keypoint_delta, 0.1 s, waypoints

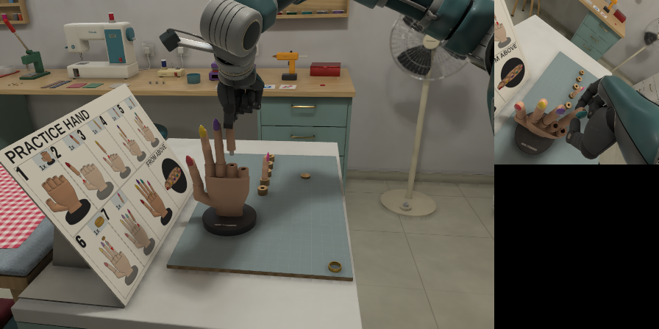R -38 252 723, -7 100 1, 14 0 99, 4, tips 18 33 107, 18 59 109, 7 46 63, -10 43 56, -22 42 51. Base. Camera 1290, -1 42 91, 100 3 0

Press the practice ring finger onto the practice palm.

R502524493496501515496499505t502519487i504479485m500499501r500500500l501499501 B500499500
